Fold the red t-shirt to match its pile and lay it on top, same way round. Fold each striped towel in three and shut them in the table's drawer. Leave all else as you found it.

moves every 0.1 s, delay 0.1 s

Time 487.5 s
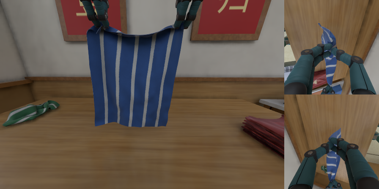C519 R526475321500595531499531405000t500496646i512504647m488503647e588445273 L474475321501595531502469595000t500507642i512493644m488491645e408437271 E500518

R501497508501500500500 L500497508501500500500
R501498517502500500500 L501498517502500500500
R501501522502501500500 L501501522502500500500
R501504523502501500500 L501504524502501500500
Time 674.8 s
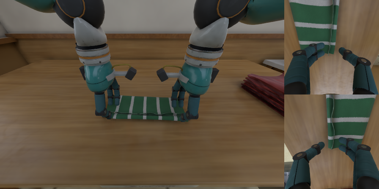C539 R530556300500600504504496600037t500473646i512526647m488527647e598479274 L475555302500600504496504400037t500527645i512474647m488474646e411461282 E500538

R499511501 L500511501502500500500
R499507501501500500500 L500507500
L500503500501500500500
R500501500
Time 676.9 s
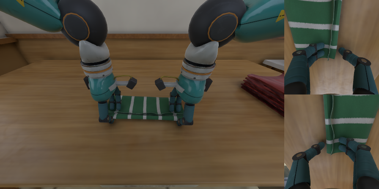C539 R529561301500600506504494600036t500473645i512526647m488526646e597483274 L475560303500600507496507400036t500527645i512474647m488473646e412465283 E500538

R500502503i500495500 L500502503i500505500m500504500
R500502504t500505500i500495500m500495500 L500501504t500496500i500505500m500504500
R500502504t500506499i500495500m500495500 L500501504t500496500i500505500m500504500
R501502504t500506499i500495500 L500501504i500505500m500504500
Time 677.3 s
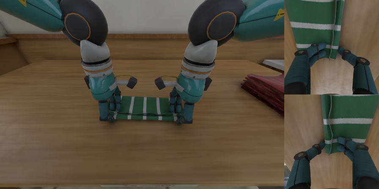C539 R529561301500600506504494600029t500475646i512521647m488522646e596483274 L475560304500600507496507400029t500524645i512479647m488478646e412465283 E500538

R500501504t500506500i500495500m500496500 L500501503t500496501i500505500m500504501
R500501503501500500500t500505500i500495500m500496500 L500501503t500496501i500505500m500503501
R500502503t500505500i500495500m500496500 L500502503t500496500i500505500m500504500
R500502503t500505500i500495500m500496501 L500502504t500494500i500505500m500505500
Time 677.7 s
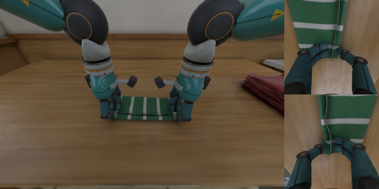C539 R529561303500600507504493600018t500481646i512516647m488517646e596483274 L475560305500600507496507400020t500520646i512484647m488483646e412465283 E500538

R501502503t500505500i500495500m500496500 Lt500494500i500505500m500505500
R501503503t500506500i500494500m500495500 L500502503i500505500m500504500
R501503503t500506500i500494500m500495500 L500502503t500494500i500505500m500504500
Rt500506500i500494500m500495500 Lt500494500i500505500m500504500
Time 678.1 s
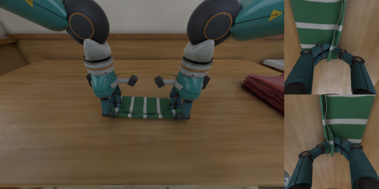C539 R529561304500600507504493600009t500485646i512511647m488513646e596483274 L475560306500600507496507400009t500515646i512489647m488488646e413465283 E500538

R500502500t500506500i500494500m500496501 L499503500t500494500i500505500m500504501
Rt500507499i500494499m500495500 Lt500494499i500506499m500504500
Rt500505499i500493499m500494500 L499503500t500499499i500507499m500506500
Rt500502499i500496499m500493499 L499503500i500507499m500507499
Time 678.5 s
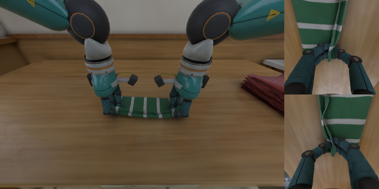C539 R529561304500600508504492600002t500489647i512507648m488509647e596483275 L475560307500600508496508400003t500511647i512492647m488490647e413466283 E500538

Rt500511495i500491496m500493497 Li500507499m500501499
R501504499t500522489i500484492m500485493 Lt500489496i500506497m500506497
Rt500531482i500477487m500479488 Lt500478490i500513492m500513493
Rt500530482 Lt500470483i500520488m500520489
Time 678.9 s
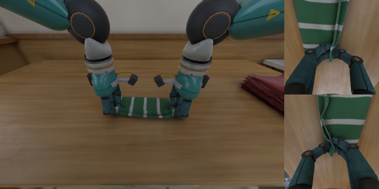C539 R529561304500600507504493600000t500490646i512505647m488506647e596483274 L475560307500600508496508400002t500513646i512496647m488493647e413465283 E500538

Lt500471483m500520489
hold
Lm500519490
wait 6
R501500501 L499500500
R501498501 L499497501
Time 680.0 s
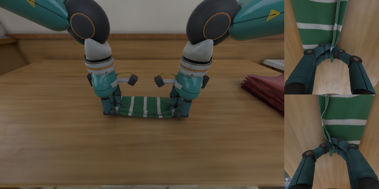C539 R529561304500600507504493600000t500492646i512504647m488505646e596483274 L475560307500600507496507400000t500510646i512495646m488494646e413466283 E500538

R501495502 L499494502
R500492502 L500492502
R500490502499500501500 L500490501499499501500
R500489502 L500490501
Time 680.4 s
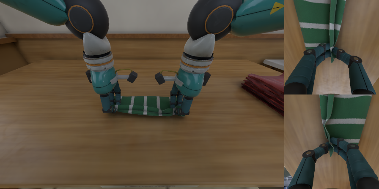C539 R530559305500600507504493600000t500493645i512504647m488505646e596481274 L475558307500600507496507400000t500510645i512495647m488494646e412464283 E500538

R500489503 L500490503499500500500
R499490503 L500490503
R500491503499500499500 L500490503499500500500
R500492503 L500491503
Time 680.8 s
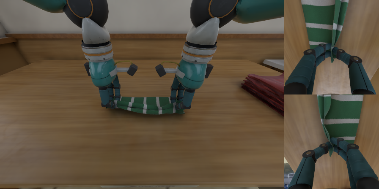C539 R529554306499600506504494600000t500493645i512504647m488504646e596479275 L475553308500600506496506400000t500510645i512495647m488494646e412462283 E500538

R500493503499500500500 L500493503
R500495502 L500495502
R500497501
hold
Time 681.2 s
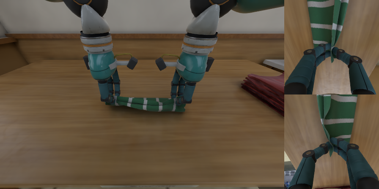C539 R529551307500600505504495600000t500493645i512504647m488504646e596477275 L475550309499600505496505400000t500510645i512495647m488494646e412460283 E500538

hold
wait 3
R500502499
L500501500
hold
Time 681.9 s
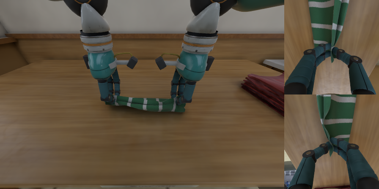C539 R529550307500600505504495600000t500493645i512504647m488504646e596477275 L475550309499600505496505400000t500510645i512495647m488494646e412460283 E500538

hold
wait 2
R500502499 L500503499
R500505498 L500505498
R500508496501500500500 L500508496
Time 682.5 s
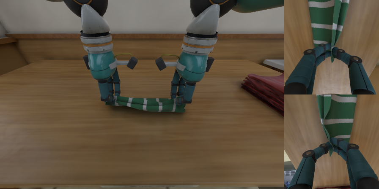C539 R529551307500600505504495600000t500493645i512504647m488504646e596477275 L475550309499600505496505400000t500510645i512495647m488494646e412460283 E500538

R500509496 L500509496
R500509496501500500500 L500510495501500499500
R500510495 L500510495
R500511495 L500510495
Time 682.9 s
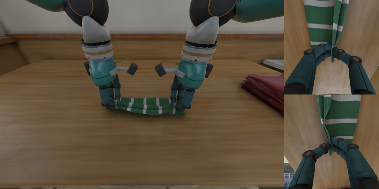C539 R529555305500600506504494600000t500493645i512504647m488504646e596479275 L475554307500600506496506400000t500509645i512495647m488495645e412462283 E500538

R500510495 L501510496500501500500
R500508496 L500509497
R500506498 L500506498
L500503499
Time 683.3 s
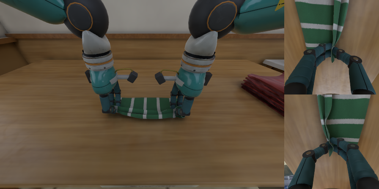C539 R529559303500600506504494600000t500493645i512504647m488504646e596482274 L475558306500600506496506400000t500509645i512495646m488495645e412465283 E500538

hold
hold
hold
R500500498t500526484
R500501497t500516490i500489493m500491494
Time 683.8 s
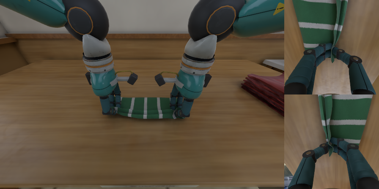C539 R529559303500600506504494600000t500493645i512504647m488504646e596482274 L475559305500600506496506400000t500509645i512495646m488495645e412465283 E500538

R500501496t500496498i500508499m500508500
R500500495t500481500i500520500m500520501
R501500495501500500500t500478501i500523501m500522502
R501500495m500518501
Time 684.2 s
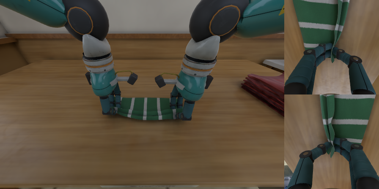C539 R529559301500600507504493600013t500484645i512514646m488515646e597482274 L475559305500600506496506400000t500509645i512495647m488495645e412465283 E500538

R500500496t500492500i500509500m500508500
R500500497t500498500i500502500m500502500
R500501498
hold
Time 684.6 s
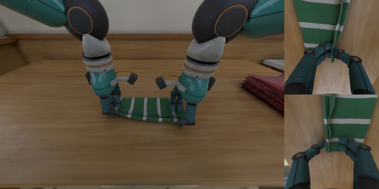C539 R529559299500600507504493600038t500472645i512527647m488527646e597482273 L475559305500600506496506400000t500509645i512495647m488495645e412465283 E500538

Rt500501500
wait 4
R500499500
hold
hold
hold
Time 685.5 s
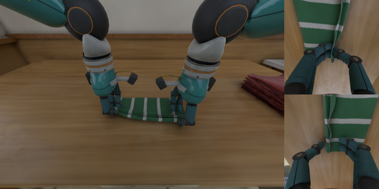C539 R529559299500600507504493600037t500473645i512526647m488527647e598482273 L475559305500600506496506400000t500509645i512495646m488495645e412465283 E500538

R500492500499506501500
R500485500499513501500
R501484500499516501500
R501488500498516501500
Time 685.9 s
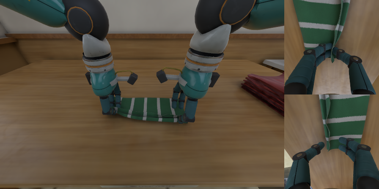C539 R529555299500600507517494598037t500473645i512526647m488527647e598481273 L475559305500600506496506400000t500509645i512495647m488495645e412465283 E500538

R500492501498516500500
R500495501499517500500
R500497500499517500500
R500497500499517500500
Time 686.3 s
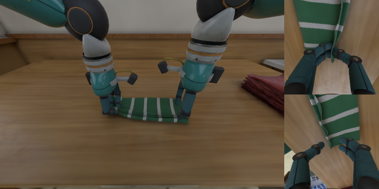C539 R530552299500600504540496591037t500473645i512526647m488527647e598480273 L475559305500600506496506400000t500509645i512495646m488495645e412465283 E500538

R500497500498517500500
R500497500498517501500
R500498500499517501500
R501499500499517500500
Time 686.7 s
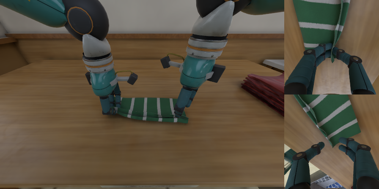C539 R530551299500600502562499578037t500473645i512526647m488527647e598481273 L475559305500600506496506400000t500509645i512495647m488495645e412465283 E500538

R500499500499517500500
R500499500499517500500
R500499500499518500500
R500500500499518500500
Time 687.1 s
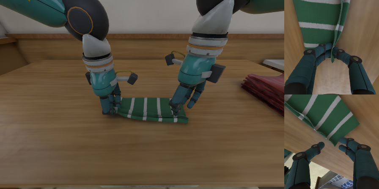C539 R530550299500600501580500560037t500473645i512526647m488527647e598481273 L475559305500600506496506400000t500509645i512495647m488495645e412465283 E500538

R500500500499518500500
R500499500500518500500
R500499500500518500500
R500500500500518500500
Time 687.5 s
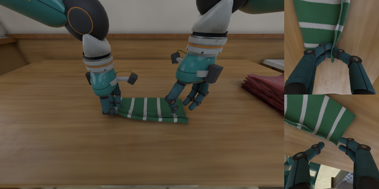C539 R530550299500600500593500536037t500473645i512526647m488527647e598482273 L475559305500600506496506400000t500509645i512495647m488495645e412465283 E500538

R500500500500518500500
R500500500500518500500
R500500500500518500500
R500500500500518500500
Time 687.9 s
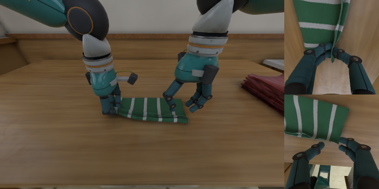C539 R530550299500600500600500509037t500473645i512526647m488527647e598484273 L475559305500600506496506400000t500509645i512495646m488495645e412465283 E500538

R500500500500518500500
R500500500500518500500
R500500500500519500500
R500500500500519500500
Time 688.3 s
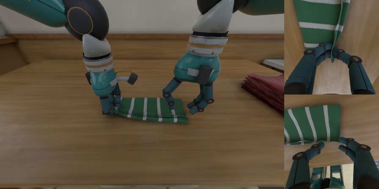C539 R530550299500600500598500482037t500473645i512526647m488527647e599485272 L475559305500600506496506400000t500509645i512495646m488495645e412465283 E500538

R500500500500518500500
R500500500500518500500
R500500500500518500500
R499500500500518500500
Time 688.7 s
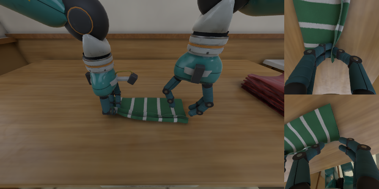C539 R530550299499600500589501455037t500473645i512526647m488527647e599486272 L475559305500600506496506400000t500509645i512495646m488495645e412465283 E500538

R499500500500518499500
R500501500500518499500
R500501500500518500500
R500501500500517501500
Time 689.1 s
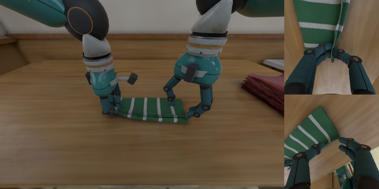C539 R530550299500600500574500433037t500473645i512526647m488527647e598487272 L475559305500600506496506400000t500509645i512495646m488495645e412465283 E500538

R500500499500517500500
R500500499500517500500
R499501500501517500500
R500502500501517500500
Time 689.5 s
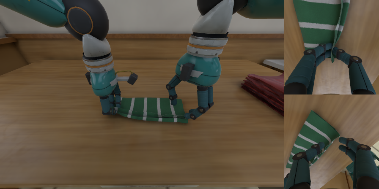C539 R530551299500600501554501416037t500473645i512526647m488527647e598489271 L475559305500600506496506400000t500509645i512495646m488495645e412465283 E500538

R500502500501517500500
R500502500501517501500
R500502500501517501500
R500503500501516500500
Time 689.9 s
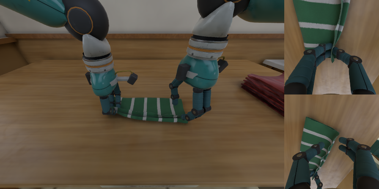C539 R530551299499600502531502405037t500473645i512526647m488527647e599491270 L475559305500600506496506400000t500509645i512495646m488495645e412465283 E500538

R499504500500516500500
R499505500500516500500
R500511500501516500500
R500517499502515501500
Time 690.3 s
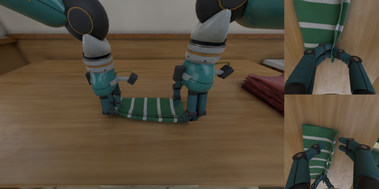C539 R529553299500600503507503400037t500473645i512526647m488527647e598493270 L475559305500600506496506400000t500509645i512495646m488495645e412465283 E500538

R500513499502509501500
R500505499501503500500
hold
hold
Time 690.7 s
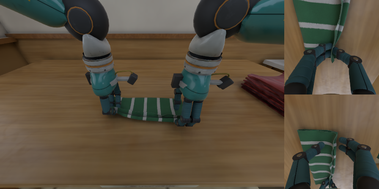C539 R530558299500600505496505400037t500473645i512526647m488527647e598497268 L475559305500600506496506400000t500509645i512495646m488495645e412465283 E500538

R500502501
R500505501
R500506501
R500506500
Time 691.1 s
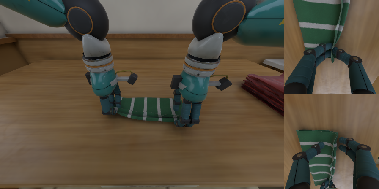C539 R530559299500600505496505400037t500473645i512526647m488527647e598497268 L475559305500600506496506400000t500509645i512495646m488495645e412465283 E500538

hold
R500501500
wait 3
R500501500
R500502500
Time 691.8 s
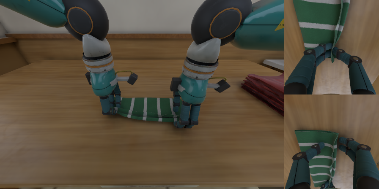C539 R530560299500600505496505400037t500473645i512526647m488527647e598498268 L475559305500600506496506400000t500509645i512495646m488495645e412465283 E500538

R500503500
R500503500
R500503500
R500504501
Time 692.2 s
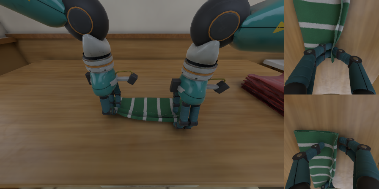C539 R530561299500600505496505400037t500473645i512526646m488526647e598498268 L475559305500600506496506400000t500509645i512495646m488495645e412465283 E500538

hold
hold
R500503501t500505500i500496500m500495500
R500502502
R500502503t500505500
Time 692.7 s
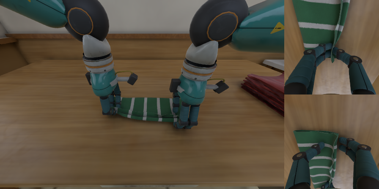C539 R529561299500600505496505400036t500473645i512526646m488526646e597498268 L475559305500600506496506400000t500509645i512495646m488495645e412465283 E500538

R501502504t500505500i500496500m500495500
R501502503t500505500i500496500m500496500
R500502503t500505500m500496500 L500500500
R500502503t500505500i500496500m500495500
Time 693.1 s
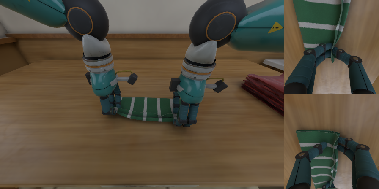C539 R530561300500600505496505400025t500479645i512522646m488521646e597498268 L475559305500600506496506400000t500509645i512495646m488495645e412465283 E500538

R500502503t500505500i500496500
R501502503t500505500m500495500
R501502503t500505500i500496500m500495500
R501503502t500505500i500496500m500495500
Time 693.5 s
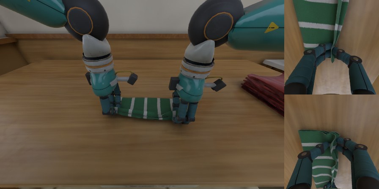C539 R530561302500600505496505400016t500484645i512519646m488517647e597498268 L475559305500600506496506400000t500509645i512495646m488495645e412465283 E500538

R500503502t500505500i500496500m500495500
Rt500505500i500496500m500495500
Rt500505500i500496500m500494500
R501503500t500501500i500495500
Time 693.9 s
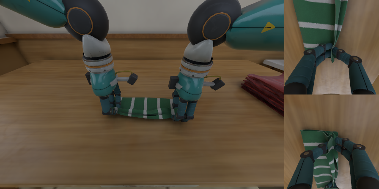C539 R530561303500600506496506400008t500489646i512515646m488513647e597498269 L475559305500600506496506400000t500509645i512495646m488495645e412465283 E500538

Rt500499500i500495500m500493499
Ri500495500m500492499
R501503500i500494500m500492499
Ri500494500m500492499
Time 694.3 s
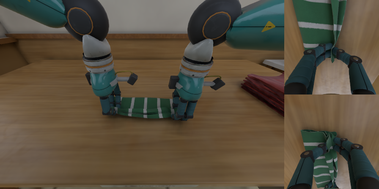C539 R530561303500600505496505400005t500488646i512511647m488510648e597498269 L475559305500600506496506400000t500509645i512495646m488495645e412465283 E500538

Ri500494499m500492498
Rt500502499i500493499m500497498
Ri500493499
hold
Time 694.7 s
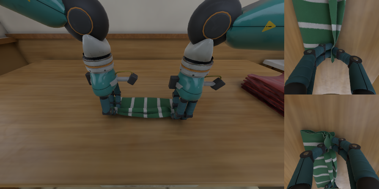C539 R530561302500600505496505400004t500486646i512507647m488507648e597498269 L475559305500600506496506400000t500509645i512495646m488495645e412465283 E500538

Ri500498499m500497499
Rt500513494i500491495m500489495
Rt500522488i500484491m500482491
Rt500527484i500479488m500478488
Ri500480489
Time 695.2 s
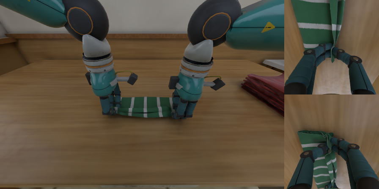C539 R530561302500600505496505400000t500490645i512504646m488505646e597498269 L475559305500600506496506400000t500509645i512495646m488495645e412465283 E500538

R500499500t500525486 L500498500
R500496501 L500496501
R500493502 L500493501
R500490502 L500490502
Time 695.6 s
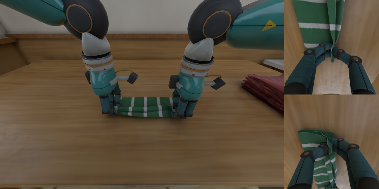C539 R530561303500600505496505400000t500491644i512504646m488503645e597498269 L475558305500600506496506400000t500509645i512495647m488495645e412465283 E500538

R500487502500501500500 L500488502500499500500
R500485503 L500488502
R500485504499500500500 L500487503
R500486504 L500487504499500501500
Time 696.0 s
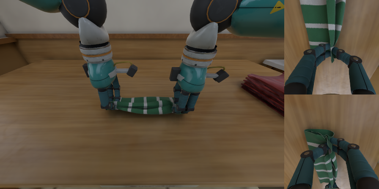C539 R530555304500600505495505400000t500491644i512504646m488503645e597495270 L475553306500600507496507400000t500509645i512495647m488495645e411462282 E500538

R500486504 L500487504498500501500
R500487504499500500500 L501489504498500500500
R500489504 L501490504
R500491503 L500492503499500500500
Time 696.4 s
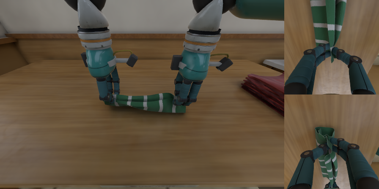C539 R530549305500600504496504400000t500491644i512504646m488503645e596492271 L475547308500600505496505400000t500509645i512495647m488495645e411459282 E500538

R500494502 L500495503
L500498501
hold
hold
